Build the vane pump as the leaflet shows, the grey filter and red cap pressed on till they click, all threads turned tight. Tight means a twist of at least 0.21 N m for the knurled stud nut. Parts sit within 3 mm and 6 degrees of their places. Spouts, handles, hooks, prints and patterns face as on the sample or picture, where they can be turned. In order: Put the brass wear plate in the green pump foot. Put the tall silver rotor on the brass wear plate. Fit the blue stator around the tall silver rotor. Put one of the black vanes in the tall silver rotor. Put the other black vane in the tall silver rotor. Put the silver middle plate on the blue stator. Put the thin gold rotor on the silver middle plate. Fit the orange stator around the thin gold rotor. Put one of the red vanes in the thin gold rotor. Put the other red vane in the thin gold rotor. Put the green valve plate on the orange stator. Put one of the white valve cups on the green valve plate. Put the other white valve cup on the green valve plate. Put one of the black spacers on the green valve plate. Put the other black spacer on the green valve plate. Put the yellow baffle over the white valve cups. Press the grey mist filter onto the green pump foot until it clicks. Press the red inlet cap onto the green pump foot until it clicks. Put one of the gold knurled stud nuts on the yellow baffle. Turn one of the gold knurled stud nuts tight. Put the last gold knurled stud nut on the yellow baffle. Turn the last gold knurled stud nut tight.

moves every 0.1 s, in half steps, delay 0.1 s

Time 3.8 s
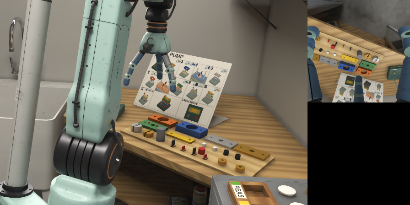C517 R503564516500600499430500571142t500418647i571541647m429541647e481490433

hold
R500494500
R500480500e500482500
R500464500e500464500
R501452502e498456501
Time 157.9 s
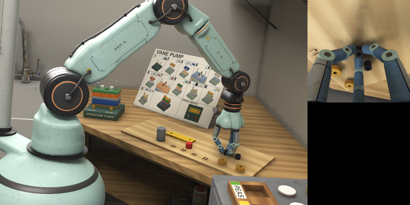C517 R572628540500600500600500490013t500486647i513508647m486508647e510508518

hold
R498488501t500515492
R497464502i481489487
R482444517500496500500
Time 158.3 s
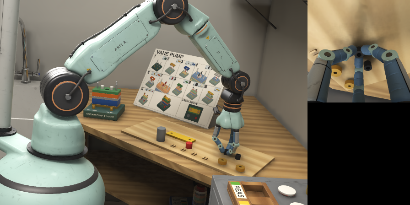C517 R572627540500600500600500490011t500488646i512507646m487508646e509508518

R456436539500490500500
R432436560498482501500
R420442574498478501500
R411452582498476501500
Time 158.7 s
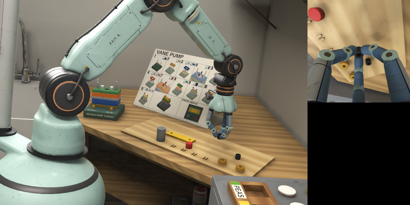C517 R564614547501600500600499498011t500488646i511506646m487508646e500499519

R406460586501474502500
R407464584501474502500i481490488m521487486
R406466586501476502500
R405470588501476502500
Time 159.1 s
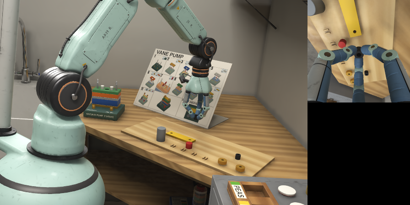C517 R543605565501600500599499517011t500488646i511506646m487507646e486492523

R404474587499474503500
R404476587499474503500
R404476589501474502500
R405476588501474502500
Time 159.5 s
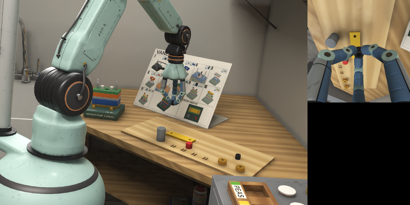C517 R522598584500600499594500535011t500488646i511507646m487507646e476489527

R404478589501474502500
R402480588501474502500
R404480587501474502500
R402482588500474500500
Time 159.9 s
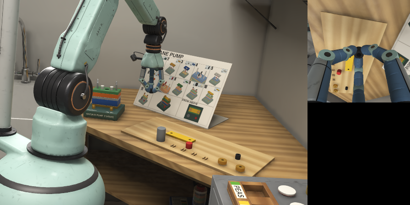C517 R498593605500600499583500555011t500488646i511507646m487507646e467490535

R404482589500474500500i481491488m521488486
R407484587501474502500
R409486583501476502500
R422488570501480502500
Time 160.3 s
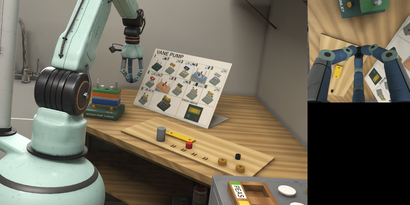C517 R479589622501600499573500569011t500488646i511507646m487507646e462494543

R443492551501484502500
R465494531501490502500
R487498513
hold
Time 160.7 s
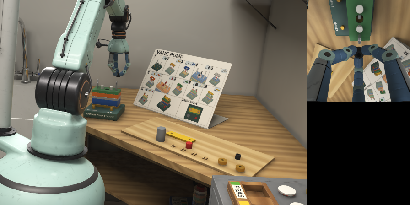C517 R465587633500600499563501577011t500488646i511507646m487507646e457500551

R502500499
hold
R499510498
R499526498
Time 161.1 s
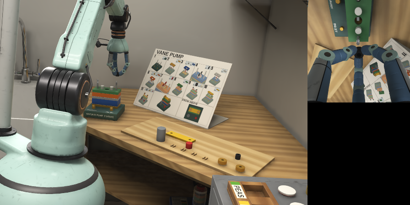C517 R465587633500600499564501577011t500488646i511507646m487507646e457500551

R497534499
R499528498
R499518498
hold
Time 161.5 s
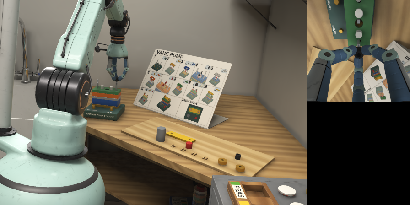C517 R465593633500600499564501577011t500488646i511507646m487507646e457501552

hold
hold
R500522500
R500544500
